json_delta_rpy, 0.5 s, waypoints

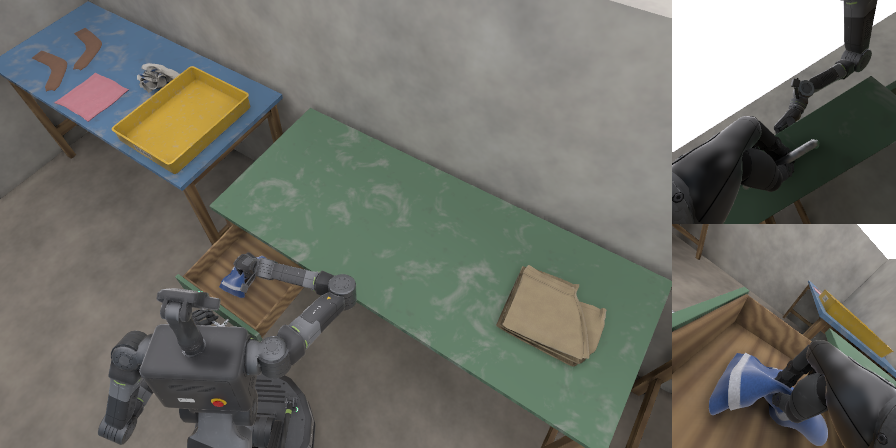R 484 5 762, 11 22 -97, 55 80 24, 5, tips 13 30 124, 22 50 126, 5 50 127, -13 49 123, -27 49 109. L 310 104 714, 67 -66 -34, -25 24 -94, 0, tips 15 -39 123, 22 -49 125, 5 -44 121, -12 -47 121, -27 -46 108. Base. Camera -380 -519 2458, 55 8 -83, 6 -100 -6

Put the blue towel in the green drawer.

{"right": {"position": {"x": -13.3, "y": -20.9, "z": -21.1}, "rotation": {"roll": 2.3, "pitch": -1.5, "yaw": 0.0}, "grip": 0.00, "thumb": {"thumb_x": 7.0, "thumb_y": 42.2, "thumb_z": -20.9}, "index": {"index_x": -4.4, "index_y": -25.3, "index_z": -13.1}, "middle": {"middle_x": 0.3, "middle_y": -14.0, "middle_z": -8.1}, "ring": {"ring_x": 0.6, "ring_y": -2.2, "ring_z": -1.3}, "little": {"little_x": -0.6, "little_y": -0.5, "little_z": -0.1}}, "left": {"position": {"x": 0.0, "y": 0.5, "z": 0.6}, "rotation": {"roll": 0.2, "pitch": 0.0, "yaw": 0.0}, "thumb": {"thumb_x": 1.1, "thumb_y": -32.0, "thumb_z": -16.0}, "index": {"index_x": -3.4, "index_y": 20.4, "index_z": -10.2}, "middle": {"middle_x": 0.0, "middle_y": 2.6, "middle_z": -1.4}, "ring": {"ring_x": 0.0, "ring_y": 0.2, "ring_z": 0.0}, "little": {"little_x": -0.9, "little_y": 1.8, "little_z": -0.6}}, "base": {"forward": 0.0, "left": -0.2, "turn_left": 0.0}}
